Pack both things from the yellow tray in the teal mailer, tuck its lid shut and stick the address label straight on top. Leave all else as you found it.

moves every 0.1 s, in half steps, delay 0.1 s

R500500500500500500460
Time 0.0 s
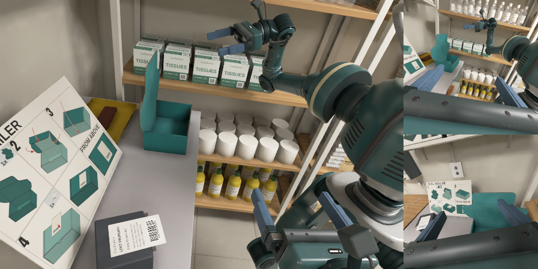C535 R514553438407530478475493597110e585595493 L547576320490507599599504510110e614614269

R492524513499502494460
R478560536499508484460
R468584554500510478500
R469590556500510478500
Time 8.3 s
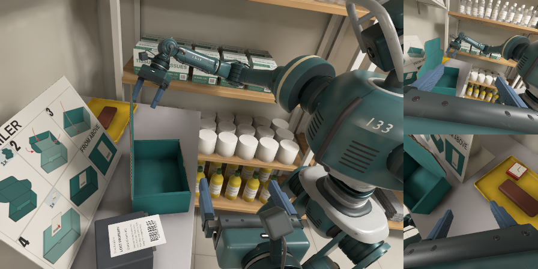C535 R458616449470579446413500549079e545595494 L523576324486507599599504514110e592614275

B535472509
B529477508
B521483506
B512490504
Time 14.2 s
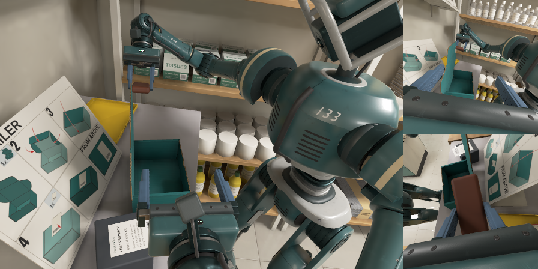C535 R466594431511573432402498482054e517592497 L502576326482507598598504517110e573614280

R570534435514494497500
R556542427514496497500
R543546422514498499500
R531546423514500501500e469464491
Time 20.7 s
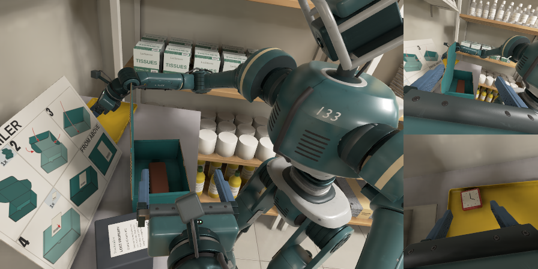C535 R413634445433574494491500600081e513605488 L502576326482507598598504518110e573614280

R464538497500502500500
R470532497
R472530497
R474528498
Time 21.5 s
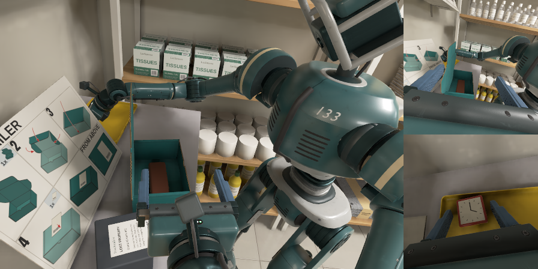C535 R403645444433574495493500600081e508611478 L502576326482507598598504518110e573614280

R500500502500500500460
R500500500500500500460
R500500500500500500460
R500500500500500500460
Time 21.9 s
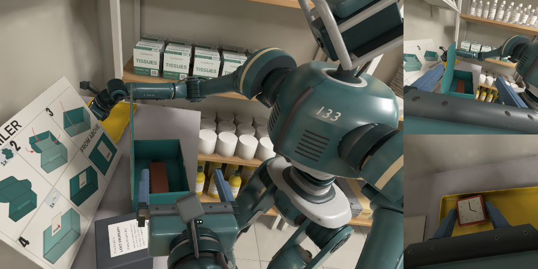C535 R403645444433574495493500600058e508611478 L502576326482507598598504518110e573614280

R500500500500500500490
R500500500500500500490
R500500500500500500490
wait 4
R508474501498498500500
R520448502498492498500
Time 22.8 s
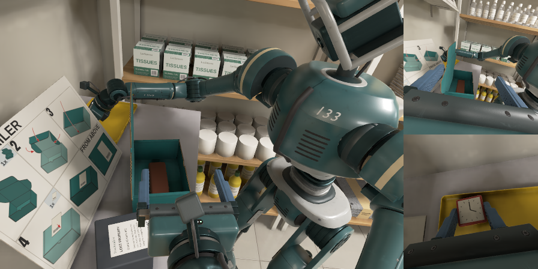C535 R403645444433574495492500600055e508611478 L502576326482507598598504518110e573614280

R547436504494482497500e525468550
R571442506491472493500
R584448500493466491500
R588454494495464490500
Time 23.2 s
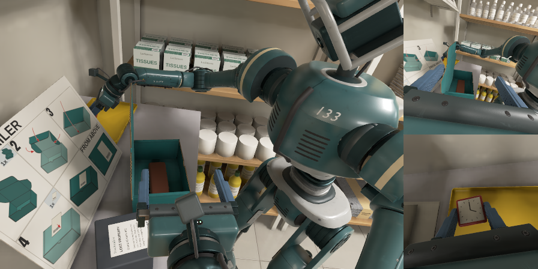C535 R415632445437576482478505597055e513604488 L502576326482507598598504517110e573614280

R589462488497464488500e545454550
R589466486499464488500
R591470486501464488500
R591474486503464490500
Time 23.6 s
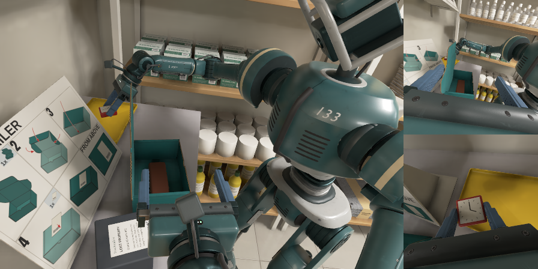C535 R433624443450580466454509588055e523595500 L502576326482507598598504517110e573614280

R591478486503464490500
R591482484503464490500
R589484482503464494500
R584486478502464496500
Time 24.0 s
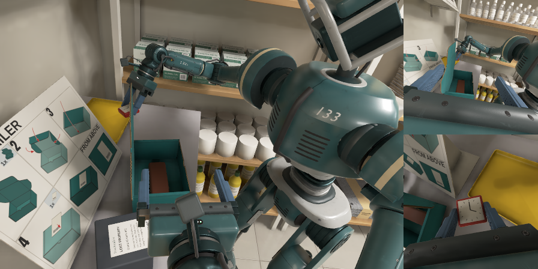C535 R453619439466583457433511574055e530599501 L502576326482507598598504517110e573614279

R576490471498464500500
R567494464496464502500
R556496455494464505500
R547498448492464505500
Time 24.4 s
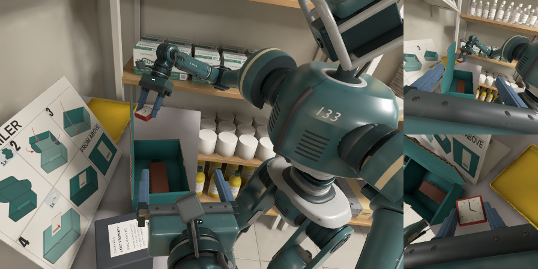C535 R468617433477583448416510554055e535604501 L502576326482507598598504517110e573614280

R541502438492464505500
R534504433493466507500
R532504427493466507500
R529504421493464507500
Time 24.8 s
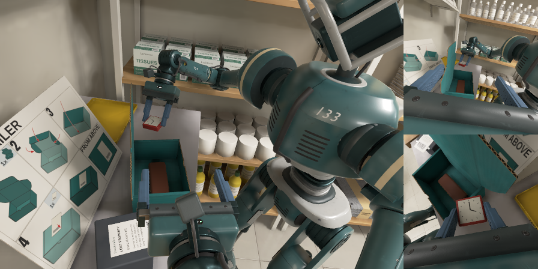C535 R477618419488579440405509529055e533605500 L502576326482507598598504518110e573614279

R527506417493464507500
R523508418495466507500
R521510420495468507500e441486473
R517510422495470507500e445530451
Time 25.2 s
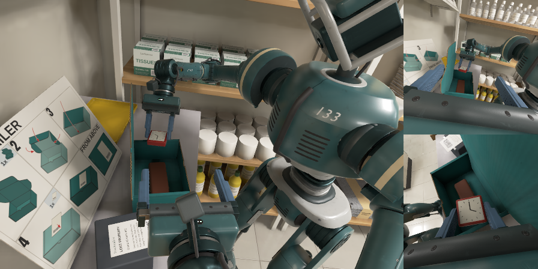C535 R482619402501577436400505503055e523597499 L502576326482507598598504518110e573614279

R517510418494468505500e445560429
R518512412497466506500e444564415
R516508434496476504500
R507502471498490502500
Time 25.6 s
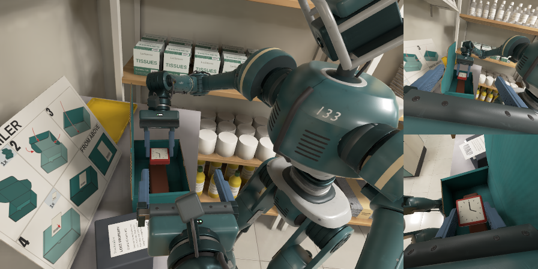C535 R486622384514575435402500479055e511607485 L502576326482507598598504518110e573614280

hold
hold
hold
hold
R500530500
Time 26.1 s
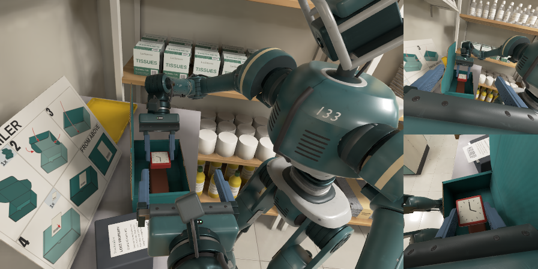C535 R487622382515574435403500478055e509609481 L502576326482507598598504518110e573614280

R500562500
R502572500
R500564500
R500552500
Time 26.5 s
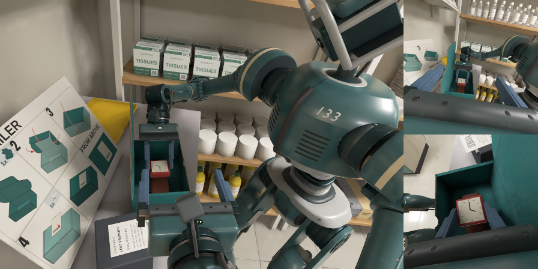C535 R487632382515574435403500478055e512612482 L502576326482507598598504518110e573614280

R500538498500500500515
R500520500
hold
hold
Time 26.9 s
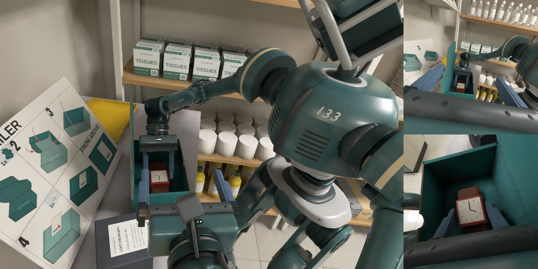C535 R487641382515574435403500478065e515614482 L502576326482507598598504518110e573614280

R500500500
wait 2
R499460508
R498420518
R502406522
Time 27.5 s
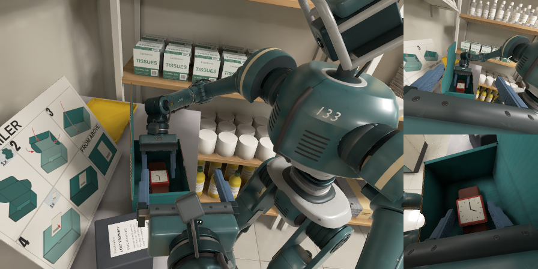C535 R487638383515574435403500477070e514613483 L502576326482507598598504518110e573614280

R516414517
R541426508
R558440503
R542466500
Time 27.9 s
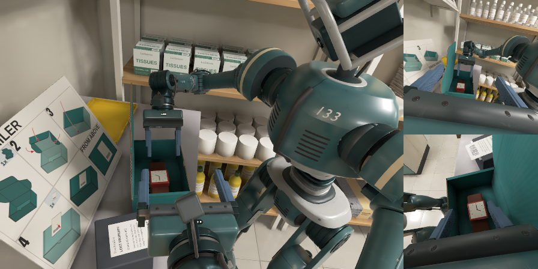C535 R490619386515574435402500478070e511605486 L502576326482507598598504517110e573614280

hold
R500500500
hold
hold
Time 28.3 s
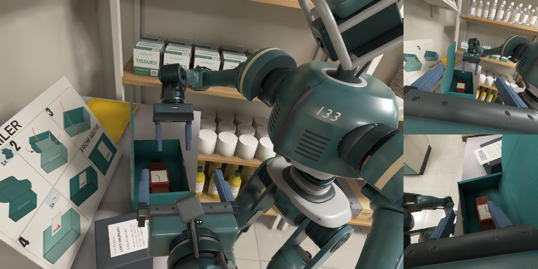C535 R496615386515574435403500478070e511603488 L502576326482507598598504517110e573614280

B498503497
B495508492
B492515487
B489521482
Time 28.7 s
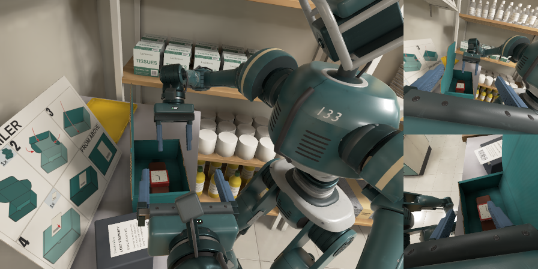C535 R497615387514574435402500479070e513603488 L502576326483507598599504516110e573614279

B487526477
B485530473
B483533470
B481535468
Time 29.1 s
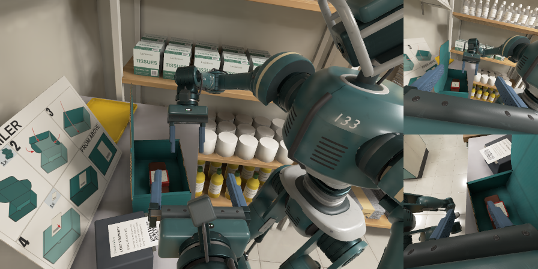C535 R506615386510574434401500485070e529603486 L508576325490507599599504510110e575614273

B481536467
B481536467
B482535469
R500500500 B483533471
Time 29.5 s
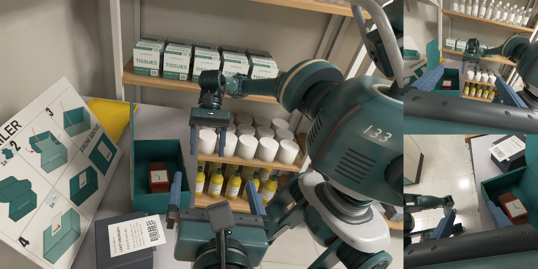C535 R521615384503574433400500495070e553603481 L516576323499507600600504500110e578614266

B485530473
B487525476
B489520481
B492515487
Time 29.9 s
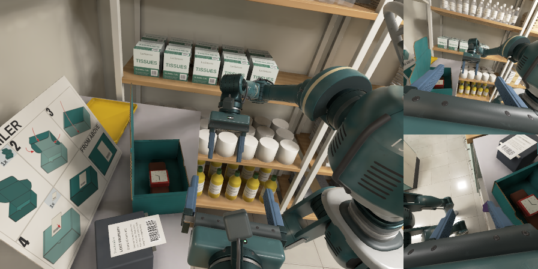C535 R532615381498574433400500503070e573603476 L523576321508507599600504492110e580614259

B495509492
hold
hold
hold
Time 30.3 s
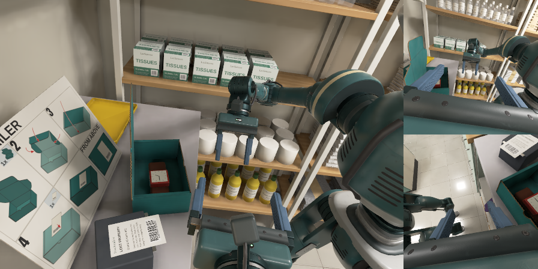C535 R536615380496574433400500506070e579603473 L525576320510507599599504489110e580614256

hold
hold
hold
hold
Le505488481
